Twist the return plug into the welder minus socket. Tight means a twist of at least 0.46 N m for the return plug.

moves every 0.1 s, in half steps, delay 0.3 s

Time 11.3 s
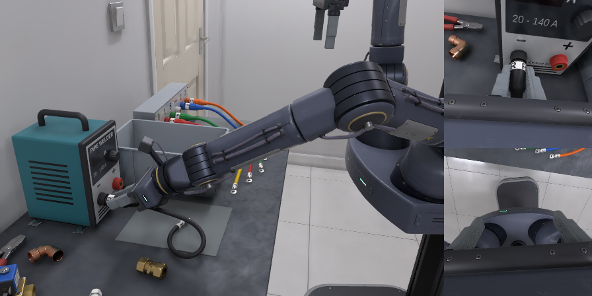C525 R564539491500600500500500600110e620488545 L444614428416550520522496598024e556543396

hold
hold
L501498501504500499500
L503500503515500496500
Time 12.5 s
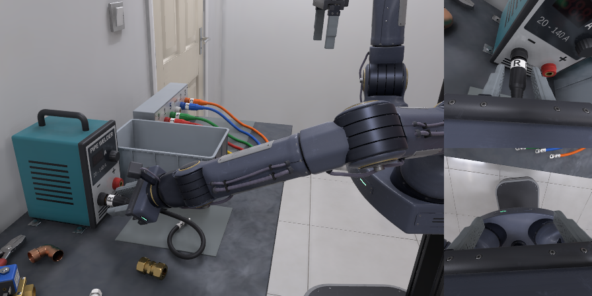C525 R564539491500600500500500600110e620488546 L444614428421543544518447583042e559555385

L504498504545500491500
L504496504531500494500
L504498504520500497500e500526497
L503498503510500498500
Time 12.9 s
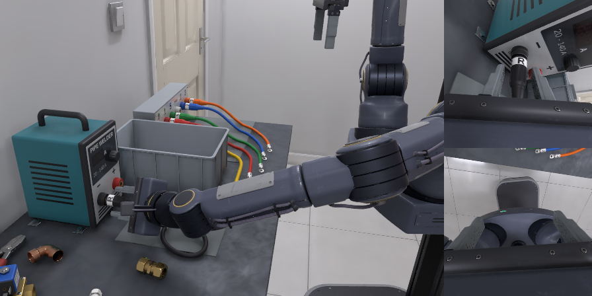C525 R564539491500600500500500600110e620488546 L445614429424526560511415551042e560567381

hold
hold
hold
hold
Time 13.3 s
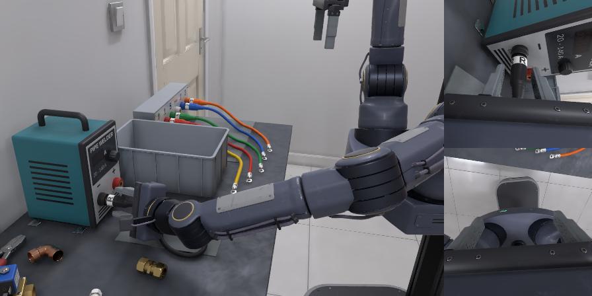C525 R564539491500600500500500600110e620489545 L445614429425520563509408539042e561572381

L501498501499500501460
L501496501499500501460
L501496501500500500460
L503498503500500500467
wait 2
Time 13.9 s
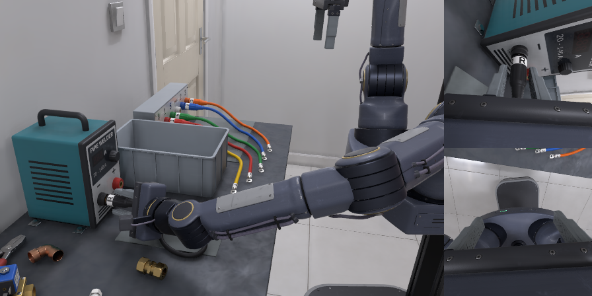C525 R564539491500600500500500600110e620489545 L445614429425520563509409540026e561572381

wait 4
L500498503
hold
L500500503489500503500
L500500503476500505500
L499500501458500509500
L499502501442500514500
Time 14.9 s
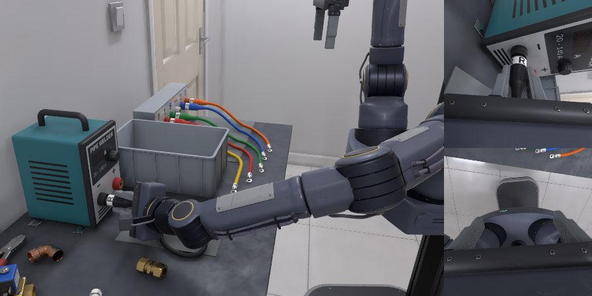C525 R564539491500600500500500600110e620489545 L445614429425520563509409540024e560572381

L500502500434500517500
L500502500431500517500
L500500500432500515500
L499500499432500515500
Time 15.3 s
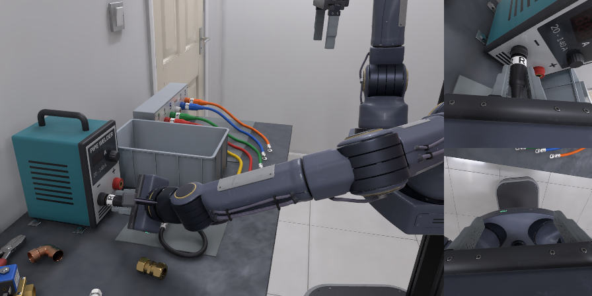C525 R564539491500600500500500600110e620489545 L445615429423534554515428568024e560565382

L499500499435500515500
L499500499435500515500
L499500499435500515500
L499500499437502514500e478452571
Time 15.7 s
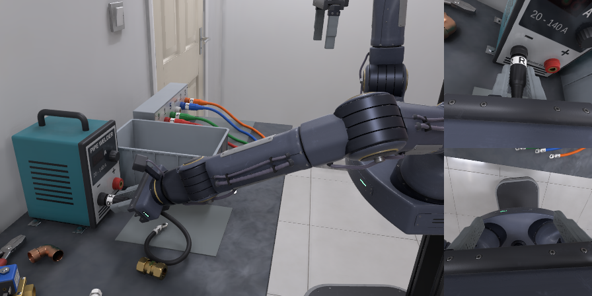C525 R564539491500600500500500600110e620489545 L445615428419547533521470593024e559552387

L499498499435502515500
L499498499435502515500
L500496497432502515500
L499494499431502517500
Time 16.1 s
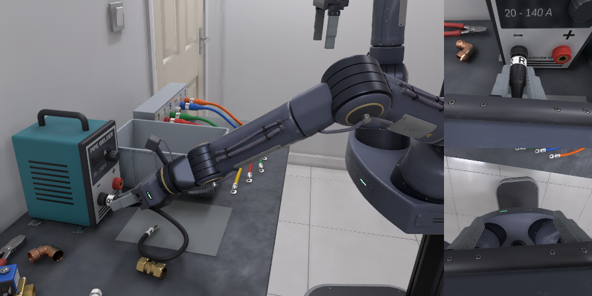C525 R564539491500600500500500600110e620489545 L445615428414549511521516596024e556542399

L499494499431502517500
L499492499435502515500e481508579
L499494499451502511500e487512557
L499496499470502508500
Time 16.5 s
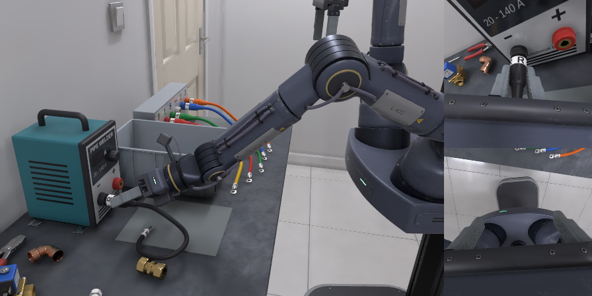C525 R564539491500600500500500600110e620488545 L445615427409540490517559579024e552536415

L501496499485502504500
L504496499
hold
hold
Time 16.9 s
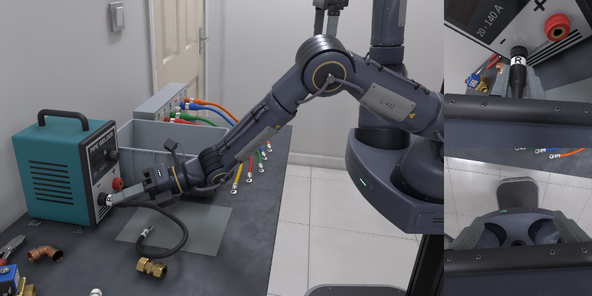C525 R564539491500600500500500600110e620489545 L445615427407530480513579559024e549538426

L504496499497500500527
hold
hold
hold
L501498501
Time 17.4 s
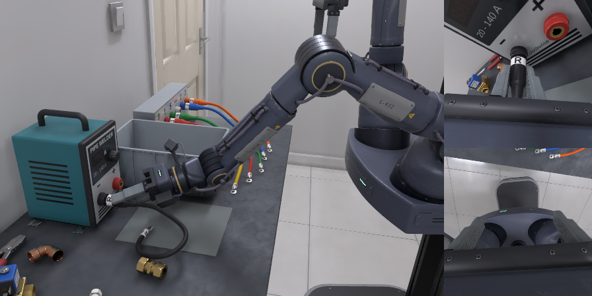C525 R564539491500600500500500600110e620489546 L445615427407530480513580559023e549538427

hold
L501498501
L509490506507500498500
L516478510518500495500
